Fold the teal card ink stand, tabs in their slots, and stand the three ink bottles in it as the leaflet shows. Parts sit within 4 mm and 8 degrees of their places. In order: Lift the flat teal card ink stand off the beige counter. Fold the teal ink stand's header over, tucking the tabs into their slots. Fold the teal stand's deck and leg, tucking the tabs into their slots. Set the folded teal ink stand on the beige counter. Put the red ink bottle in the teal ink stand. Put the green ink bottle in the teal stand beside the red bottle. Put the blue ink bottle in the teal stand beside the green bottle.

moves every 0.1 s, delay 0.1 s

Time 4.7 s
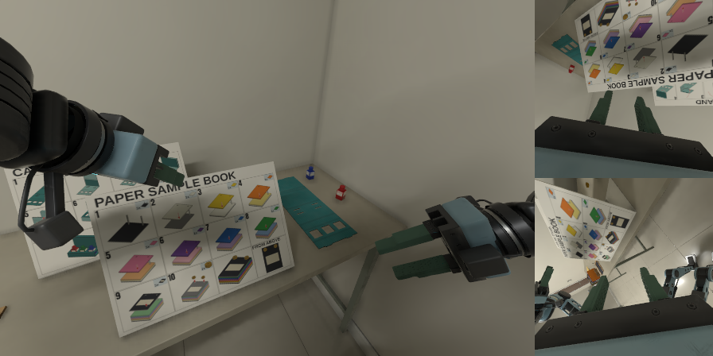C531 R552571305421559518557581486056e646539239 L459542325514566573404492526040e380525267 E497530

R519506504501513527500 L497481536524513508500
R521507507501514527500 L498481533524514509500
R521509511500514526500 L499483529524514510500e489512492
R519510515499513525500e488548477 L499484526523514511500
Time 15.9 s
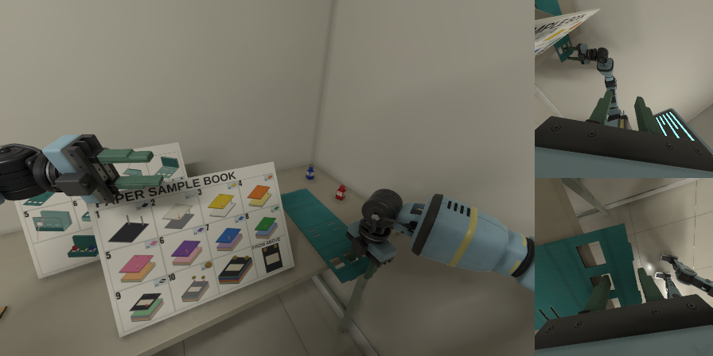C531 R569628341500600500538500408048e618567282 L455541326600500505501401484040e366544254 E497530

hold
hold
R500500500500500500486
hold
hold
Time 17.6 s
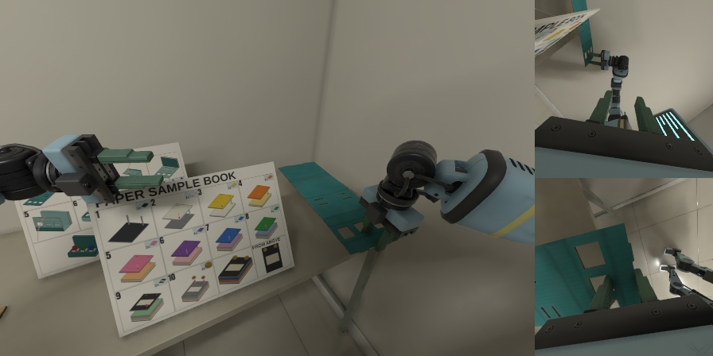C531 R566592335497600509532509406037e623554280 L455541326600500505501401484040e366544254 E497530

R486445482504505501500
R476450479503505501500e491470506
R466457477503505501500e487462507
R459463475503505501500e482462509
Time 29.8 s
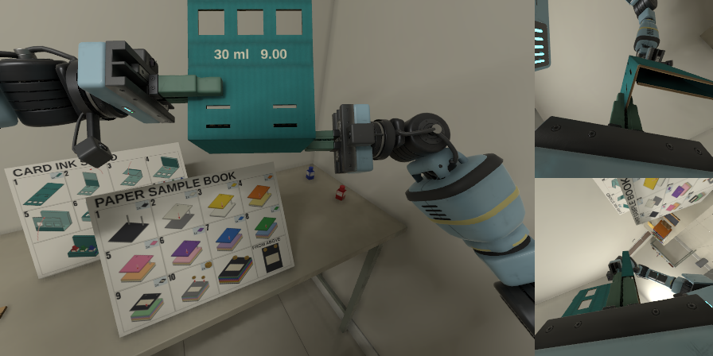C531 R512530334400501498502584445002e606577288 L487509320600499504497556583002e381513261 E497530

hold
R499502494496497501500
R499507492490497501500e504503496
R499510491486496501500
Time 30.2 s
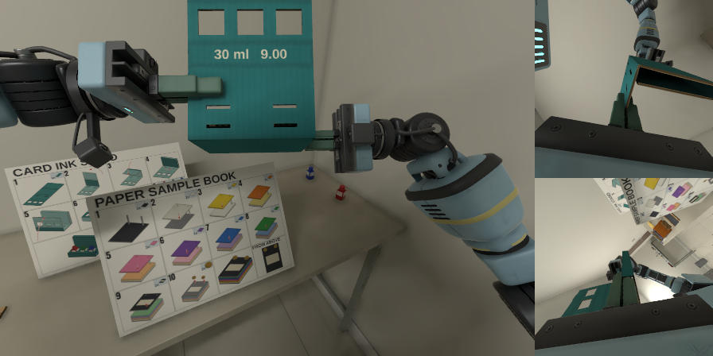C531 R512531333400501498502582443002e606577288 L487509320600499504498556583002e381513261 E497530

R499510492485496500500
R499511492485497500500
R500510493487497500500
R500504496
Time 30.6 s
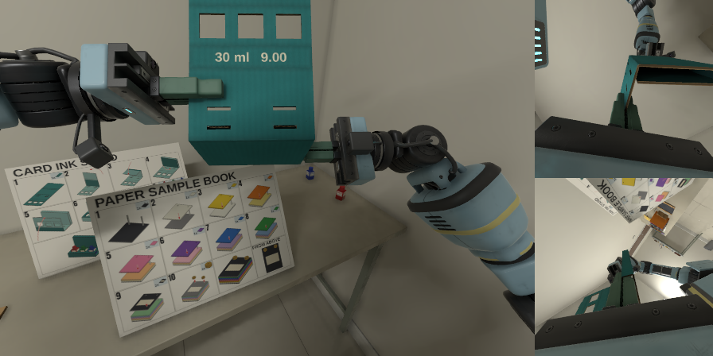C531 R512535331400500497502568427002e609579285 L487510321600499505496557582002e381513261 E497530

R500498499501498500500
R500494501507498501500
R499493501510498501500
R499492501511498501500
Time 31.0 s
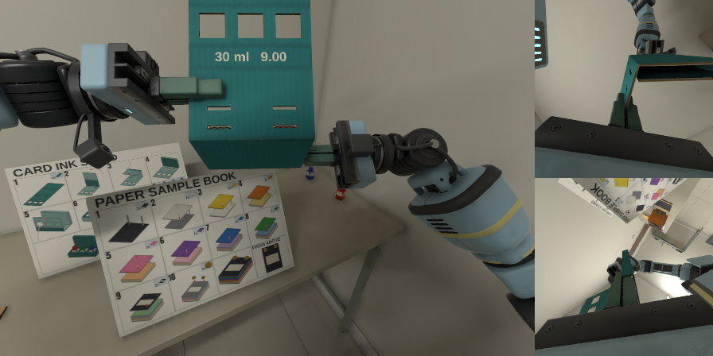C531 R512536331400500497503567426002e609579285 L487509321600499505496557582002e381513261 E497530

R500492501511498502500
R500492502511498502500
R499493501510498502500
R499494501509498501500
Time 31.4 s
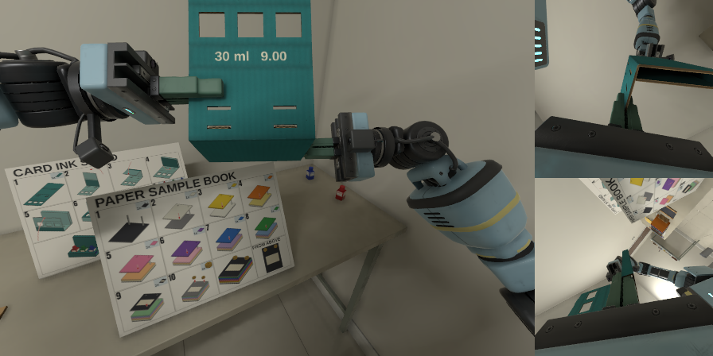C531 R512532332400501497502578438002e607578287 L488509321600499505497556582002e381513261 E497530

R499494500508498501500
R499495499506498501500
R499496499505497502500
hold
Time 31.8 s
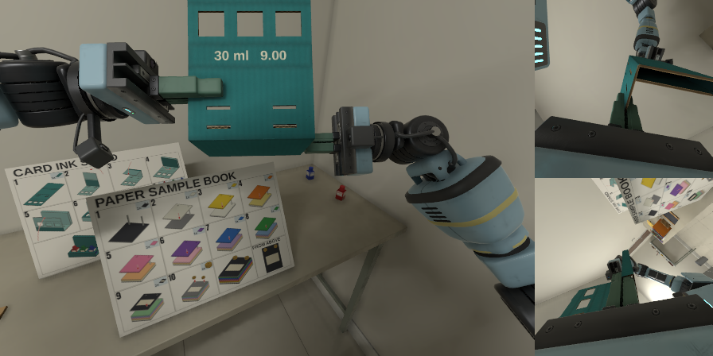C531 R512531333400501497502583444002e606578288 L487509321600499505497556583002e381513261 E497530

hold
R500497497502498501500
hold
L500502502
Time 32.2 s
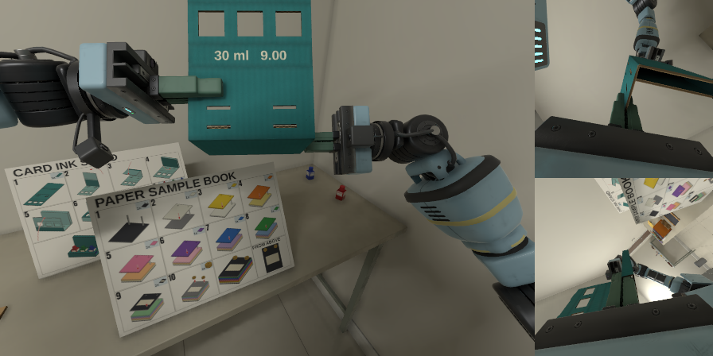C531 R512531333400501497502584446002e606578288 L487509321600499505497556583002e381513261 E497530

R499499498501497501510
R500499498501497501507
R501498497
R505498497
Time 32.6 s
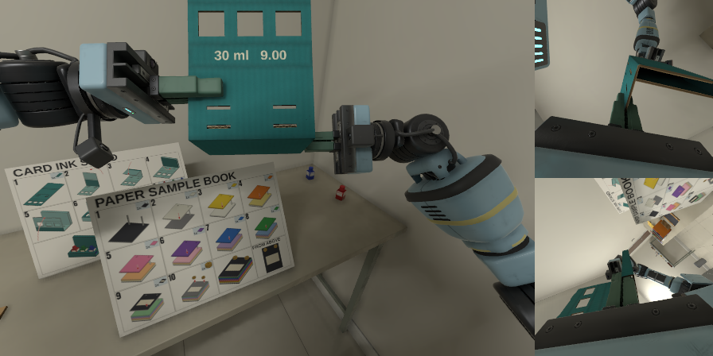C531 R512531333400501497502584445002e606577288 L487509321600498505497556583002e381513261 E497530

R511498498
R519498499
R525500502
R526495503495499501500 L500500499
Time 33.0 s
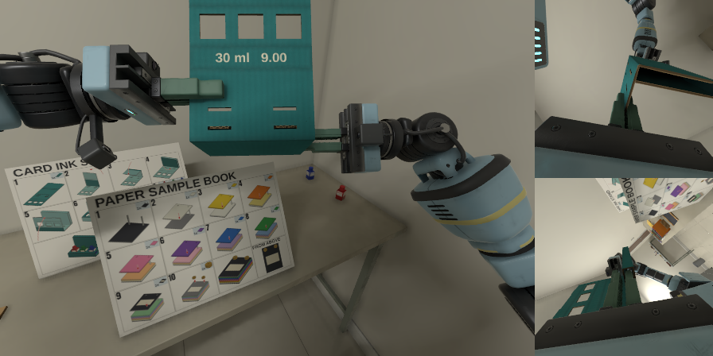C531 R517530333400500496503584446007e609578286 L487510321600499505496557582002e382513261 E497530

R523489503489499500500 L500502499
R514484503481499499500 L500505499
R505482503475500498500 L500508500
R501482504472500498500 L500511499
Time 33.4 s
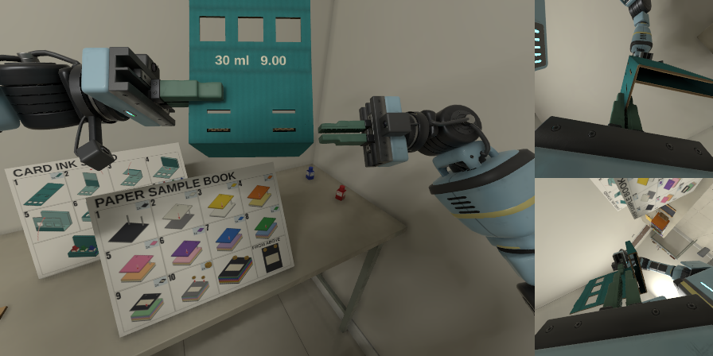C531 R525526334400500495503575434007e611575285 L487511321600500505496557582002e381513261 E497530

R500483503471500498500 L501514498501500500500
R500485503471500498500e505481502 L501517498
R501486503471500499500 L500518498
R501487503471500499500 L500519498
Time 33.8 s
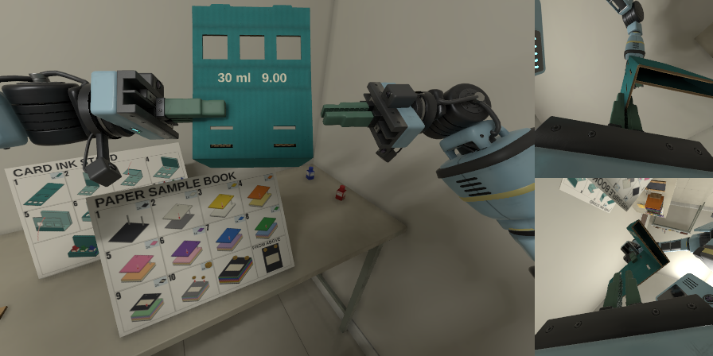C531 R526518335400500495505541409007e613566287 L488516320600500505496556583002e380516262 E497530

R500487502471500498500 L501517498
R500486503471500498500 L501517498
R501484503471500498500 L501516498
R500484503473500498500 L500514498
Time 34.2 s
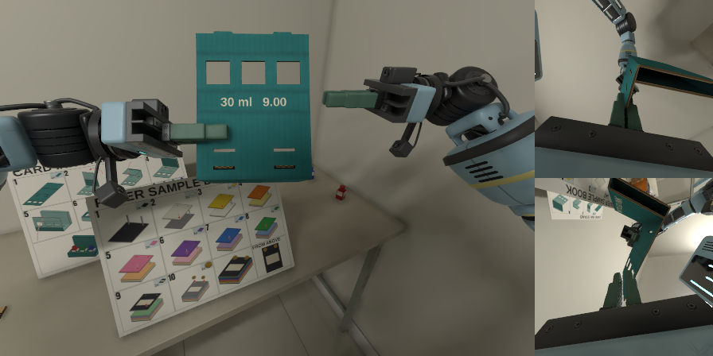C531 R526511336400499495505493400007e614558288 L488525319600500505496556583002e378521263 E497530

R500483503476500499500 L500510498
R498484502479500499500 L500507499
R496485502483500499500 L500504500
R492489501488500499500
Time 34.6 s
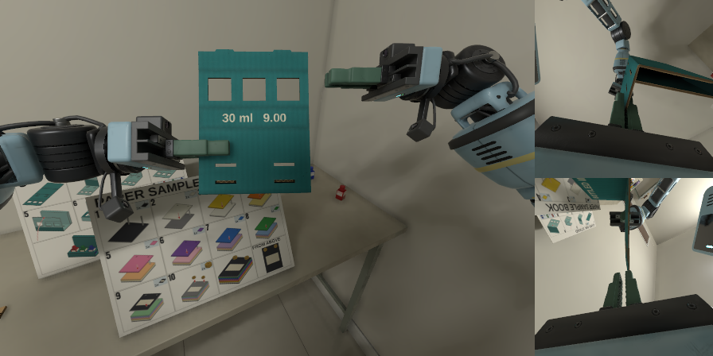C531 R526505337400499495505462408007e613553288 L488529319600500505496556583002e378523263 E497530

R490493501492500499500
R492497500
hold
hold
